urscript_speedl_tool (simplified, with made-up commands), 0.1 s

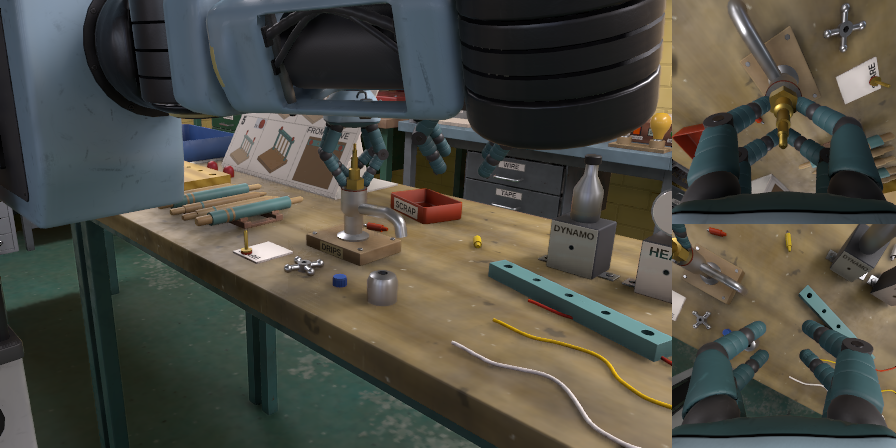R 154 127 675, 12 91 38, 95 0 -30, 37, tips 18 -26 131, 19 27 131, -19 26 131, -19 -26 131. L 25 198 887, 0 100 0, -98 0 -21, 20, tips 18 17 130, 19 -19 131, -19 -5 126, -19 5 126. Base. Camera 1174, 0 30 95, 100 -1 0

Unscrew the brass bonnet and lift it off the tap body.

right: speedl(in_tool([0.000, 0.000, 0.000, 0.00, 0.00, 0.00]), a=5)
right: rq_move(172)
right: set_thumb([0.000, 0.000, 0.000])
right: set_index([0.000, 0.000, 0.000])
right: set_middle([0.000, 0.000, 0.000])
right: set_ring([0.000, 0.000, 0.000])
left: speedl(in_tool([0.001, 0.026, 0.001, 0.01, 0.00, -1.55]), a=5)
left: rq_move(244)
left: set_thumb([0.000, 0.000, 0.000])
left: set_index([0.000, 0.000, 0.000])
left: set_middle([0.000, 0.000, 0.000])
left: set_ring([0.000, 0.000, 0.000])
set_base([0.000, 0.000, 0.00])
